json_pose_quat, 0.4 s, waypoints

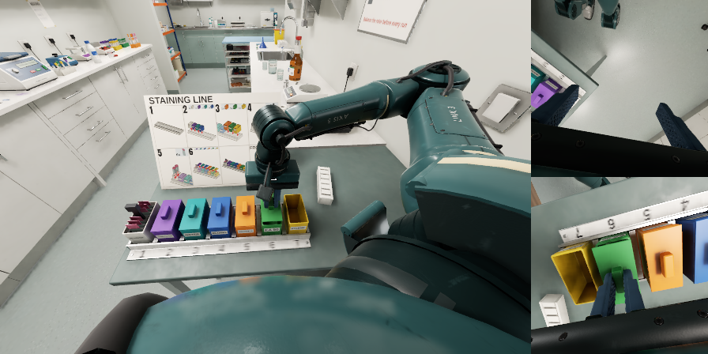R 316 -214 104, 0 0 -100, 51 86 0, 13. L 299 250 277, 0 0 -100, 0 100 0, 110. Base. Head -34 45. Camera 97 -46 466, 59 -40 -70, -57 -82 0
{"right": {"position": [0.316, -0.214, 0.104], "rotation": [0.002, -0.267, -0.964, 0.001], "gripper": 0.013}, "left": {"position": [0.299, 0.250, 0.277], "rotation": [0.000, -0.001, 1.000, 0.000], "gripper": 0.110}, "base": [0.000, 0.000, 0.000], "head": [-0.601, 0.778]}

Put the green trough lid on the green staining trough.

{"right": {"position": [0.316, -0.213, 0.091], "rotation": [0.002, -0.267, -0.964, 0.002], "gripper": 0.009}}
